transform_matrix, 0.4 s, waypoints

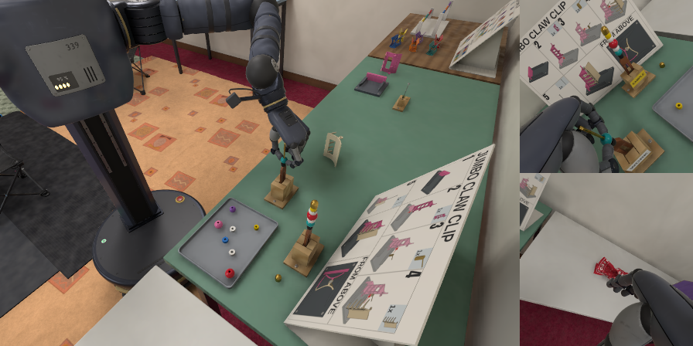R 477 -294 384, 0 0 -100, 100 0 0, 96, tips 15 -12 123, 21 106 124, 4 106 125, -13 107 122, -28 104 102. L 548 312 120, 0 -3 -100, -100 -6 0, 6, tips 17 -32 106, 18 -61 108, 6 -45 62, -10 -43 56, -22 -42 50. Base. Camera 903 -51 584, -56 44 -70, 63 77 -1
right matrix: 0.000 1.000 -0.001 0.477 1.000 0.000 0.000 -0.294 0.000 -0.001 -1.000 0.384; gripper: 0.096; thumb: 0.015 -0.012 0.123; index: 0.021 0.106 0.124; middle: 0.004 0.106 0.125; ring: -0.013 0.107 0.122; little: -0.028 0.104 0.102
left matrix: 0.062 -0.998 0.003 0.548 -0.998 -0.063 -0.032 0.312 0.032 -0.001 -0.999 0.120; gripper: 0.006; thumb: 0.017 -0.032 0.106; index: 0.018 -0.061 0.108; middle: 0.006 -0.045 0.062; ring: -0.010 -0.043 0.056; little: -0.022 -0.042 0.050
base: 0.000 0.000 0.000

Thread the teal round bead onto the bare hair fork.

left matrix: 0.062 -0.998 0.003 0.548 -0.998 -0.062 -0.032 0.312 0.032 -0.001 -0.999 0.164; gripper: 0.014; thumb: 0.017 -0.027 0.106; index: 0.017 -0.067 0.108; middle: 0.006 -0.044 0.068; ring: -0.010 -0.040 0.059; little: -0.021 -0.040 0.055
